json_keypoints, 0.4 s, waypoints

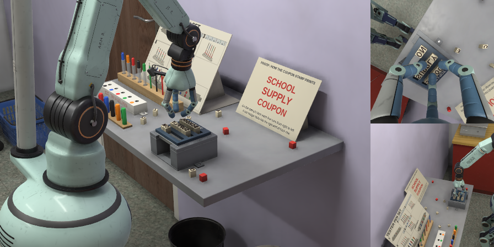R 358 125 136, -4 13 -99, 99 14 -2, 25, tips 0 -21 146, 19 12 147, -15 9 145. Base. Camera -531 -1244 868, 50 75 -43, 82 -57 -4
{"arm": {"points": [363.1, 109.0, 254.9, 336.0, 121.6, 136.6, 380.3, 127.6, 135.5], "thumb": [0.0, -21.2, 146.2], "index": [19.5, 11.5, 146.7], "middle": [-14.7, 9.0, 144.6]}, "base": [0.0, 0.0, 0.000]}

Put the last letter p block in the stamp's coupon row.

{"arm": {"points": [418.4, 123.3, 255.0, 394.9, 112.9, 135.4, 422.5, 151.7, 136.1], "index": [19.2, 11.5, 146.9], "middle": [-18.4, 10.8, 146.3]}, "base": [-0.1, 0.0, 0.000]}
